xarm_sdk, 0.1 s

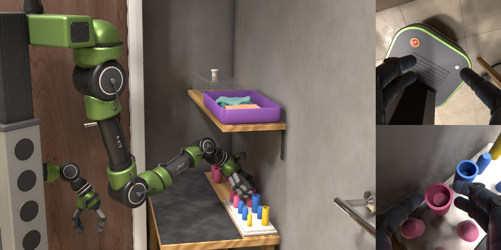R 590 -445 818, 7 -73 -68, -99 -12 3, 38, tips 0 -28 146, 12 27 146, -12 27 146. L 258 60 645, 0 0 -100, 45 -89 0, 56, tips 0 37 145, 12 -36 147, -12 -36 146. Base. Camera -873 -1267 1480, 77 59 -24, 61 -80 0
right.set_servo_cartesian([590.0, -444.6, 818.0, 177.7, -47.5, -81.1])
right.set_gripper_position(257)
right.move_thumb(0.0, -28.2, 145.9)
right.move_index(11.5, 26.7, 146.2)
right.move_middle(-11.5, 27.4, 146.3)
left.set_servo_cartesian([257.9, 60.2, 644.7, 180.0, -0.1, 26.9])
left.set_gripper_position(375)
left.move_thumb(0.0, 36.8, 145.3)
left.move_index(11.5, -35.9, 146.7)
left.move_middle(-11.5, -35.9, 146.4)
base.move(0.0, 0.0, 0.0)

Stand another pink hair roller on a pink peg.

right.set_servo_cartesian([589.8, -444.2, 832.4, 177.7, -47.5, -81.1])
right.set_gripper_position(259)
right.move_thumb(0.0, -28.3, 145.8)
right.move_index(11.5, 26.9, 146.2)
right.move_middle(-11.5, 27.6, 146.2)
left.set_servo_cartesian([257.9, 60.3, 644.7, 179.9, -0.2, 26.9])
left.move_index(11.5, -36.4, 146.8)
left.move_middle(-11.5, -36.2, 146.4)
base.move(0.1, -0.1, 0.0)
